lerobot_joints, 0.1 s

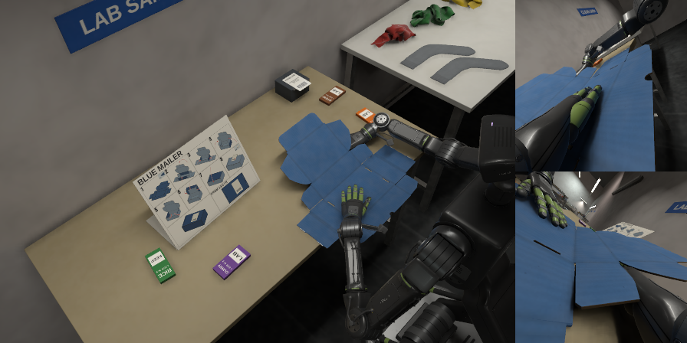R joints 48 20 -27 51 93 -69 -76, 609 -114 804, 14 42 -90, 27 85 44, 30, tips 56 104 75, 27 143 96, 5 153 102, -17 145 97, -40 123 85. L joints 10 36 -30 122 51 -53 -10, 396 62 802, 16 -31 -94, -57 75 -34, 32, tips 56 -104 75, 27 -145 95, 4 -156 98, -18 -148 94, -40 -124 84. Torso joints 369. Base. Camera -117 914 2186, 51 -40 -76, -68 -73 -7
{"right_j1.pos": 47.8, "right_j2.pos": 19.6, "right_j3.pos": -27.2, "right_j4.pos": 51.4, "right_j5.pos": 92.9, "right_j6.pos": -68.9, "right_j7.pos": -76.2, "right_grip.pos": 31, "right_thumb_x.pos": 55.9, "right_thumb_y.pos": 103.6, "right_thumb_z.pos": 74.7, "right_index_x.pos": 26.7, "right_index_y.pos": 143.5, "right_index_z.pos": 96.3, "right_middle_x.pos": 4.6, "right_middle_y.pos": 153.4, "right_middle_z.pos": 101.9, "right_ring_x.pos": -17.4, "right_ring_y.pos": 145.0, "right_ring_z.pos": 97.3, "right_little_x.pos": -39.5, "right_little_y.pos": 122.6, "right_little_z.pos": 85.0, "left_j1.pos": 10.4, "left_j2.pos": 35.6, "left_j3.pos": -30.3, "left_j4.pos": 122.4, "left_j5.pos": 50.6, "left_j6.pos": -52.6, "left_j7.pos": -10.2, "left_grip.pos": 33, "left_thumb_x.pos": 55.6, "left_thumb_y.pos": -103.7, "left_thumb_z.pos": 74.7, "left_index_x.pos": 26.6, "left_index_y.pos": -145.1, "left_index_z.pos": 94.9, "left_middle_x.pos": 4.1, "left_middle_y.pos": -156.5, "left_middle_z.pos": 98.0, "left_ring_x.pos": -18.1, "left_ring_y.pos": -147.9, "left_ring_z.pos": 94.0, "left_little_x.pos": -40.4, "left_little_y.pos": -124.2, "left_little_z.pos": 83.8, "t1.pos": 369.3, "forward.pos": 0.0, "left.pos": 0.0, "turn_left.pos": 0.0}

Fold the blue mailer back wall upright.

{"right_j1.pos": 48.1, "right_j2.pos": 19.7, "right_j3.pos": -27.4, "right_j4.pos": 51.5, "right_j5.pos": 92.7, "right_j6.pos": -69.0, "right_j7.pos": -75.7, "right_grip.pos": 30, "right_thumb_x.pos": 55.7, "right_thumb_y.pos": 103.7, "right_thumb_z.pos": 74.7, "right_index_x.pos": 26.7, "right_index_y.pos": 143.5, "right_index_z.pos": 96.2, "right_middle_x.pos": 4.5, "right_middle_y.pos": 152.9, "right_middle_z.pos": 102.4, "right_ring_x.pos": -17.2, "right_ring_y.pos": 144.3, "right_ring_z.pos": 97.9, "right_little_x.pos": -39.5, "right_little_y.pos": 122.7, "right_little_z.pos": 84.9, "left_j1.pos": 11.2, "left_j2.pos": 35.2, "left_j3.pos": -31.5, "left_j4.pos": 120.9, "left_j5.pos": 50.5, "left_j6.pos": -54.9, "left_j7.pos": -10.0, "left_grip.pos": 17, "left_thumb_x.pos": 56.2, "left_thumb_y.pos": -104.0, "left_thumb_z.pos": 74.2, "left_index_x.pos": 26.6, "left_index_y.pos": -141.1, "left_index_z.pos": 98.9, "left_middle_x.pos": 3.1, "left_middle_y.pos": -148.5, "left_middle_z.pos": 107.0, "left_ring_x.pos": -18.0, "left_ring_y.pos": -140.2, "left_ring_z.pos": 102.4, "left_little_x.pos": -39.4, "left_little_y.pos": -120.2, "left_little_z.pos": 87.8, "t1.pos": 369.1, "forward.pos": 0.0, "left.pos": 0.0, "turn_left.pos": 0.0}
